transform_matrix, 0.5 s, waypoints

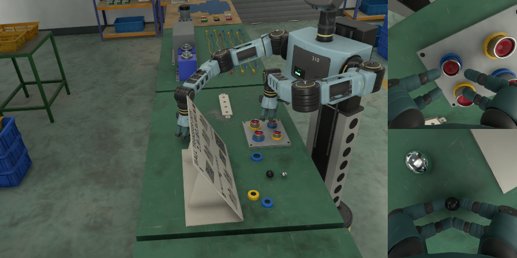R 593 -219 3, 0 0 -100, 90 44 0, 16, tips 19 -16 108, 19 16 108, -19 6 107, -19 -5 107. L 246 -79 40, 0 0 -100, 79 62 0, 34, tips 19 25 109, 19 -25 109, -19 -25 109, -19 25 109. Base. Camera 1149 908 889, -38 -74 -56, -87 50 -6
right matrix: -0.443 0.897 0.000 0.593 0.897 0.443 0.000 -0.219 0.000 0.000 -1.000 0.003; gripper: 0.016; thumb: 0.019 -0.016 0.108; index: 0.019 0.016 0.108; middle: -0.019 0.006 0.107; ring: -0.019 -0.005 0.107
left matrix: -0.615 0.788 0.001 0.246 0.788 0.615 -0.005 -0.079 -0.004 -0.002 -1.000 0.040; gripper: 0.034; thumb: 0.019 0.025 0.109; index: 0.019 -0.025 0.109; middle: -0.019 -0.025 0.109; ring: -0.019 0.025 0.109
base: 0.000 0.000 0.000

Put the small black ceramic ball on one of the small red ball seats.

right matrix: -0.578 0.816 0.003 0.532 0.816 0.578 0.001 -0.192 0.000 0.003 -1.000 0.064; gripper: 0.001; thumb: 0.019 -0.010 0.104; index: 0.019 0.006 0.101; middle: -0.019 -0.002 0.101; ring: -0.019 0.002 0.101
left matrix: -0.492 0.870 0.005 0.310 0.870 0.492 -0.002 -0.008 -0.004 0.003 -1.000 0.056; gripper: 0.038; thumb: 0.019 0.027 0.111; index: 0.019 -0.027 0.111; middle: -0.019 -0.027 0.111; ring: -0.019 0.027 0.111
